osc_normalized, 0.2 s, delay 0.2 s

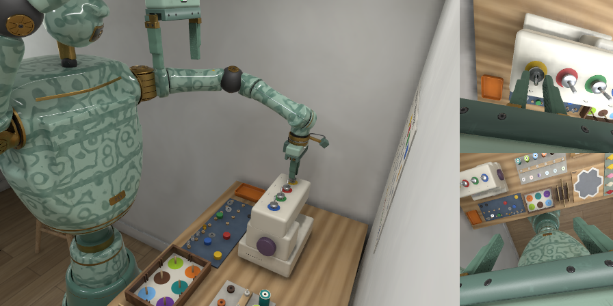R 382 11 712, 6 0 -100, 0 -100 0, 110. L 540 441 270, 1 0 -100, 1 -100 0, 22. Base. Camera 801 -520 847, -42 78 -46, 87 50 4

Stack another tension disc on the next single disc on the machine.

[0.000, 0.000, 0.000, 0.000, 0.000, 0.000, -1.00, -0.236, -0.046, 0.057, 0.000, 0.000, 0.000, 0.60, 0.000, 0.000, 0.000]
